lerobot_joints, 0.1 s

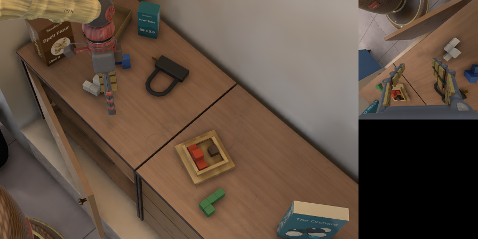R joints -30 14 33 90 -15 53 53, 506 213 107, -4 -26 -96, 21 94 -27, 82. Torso joints 33. Base. Camera 356 -519 1305, 22 44 -87, 93 -38 4
{"j1.pos": -30.4, "j2.pos": 14.5, "j3.pos": 32.8, "j4.pos": 89.8, "j5.pos": -15.0, "j6.pos": 53.4, "j7.pos": 53.0, "grip.pos": 62, "t1.pos": 33.1, "forward.pos": 0.0, "left.pos": 0.0, "turn_left.pos": 0.0}

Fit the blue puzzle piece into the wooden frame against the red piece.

{"j1.pos": -33.4, "j2.pos": 17.2, "j3.pos": 32.2, "j4.pos": 86.2, "j5.pos": -14.6, "j6.pos": 56.1, "j7.pos": 68.8, "grip.pos": 62, "t1.pos": 33.1, "forward.pos": 0.0, "left.pos": 0.0, "turn_left.pos": 0.0}
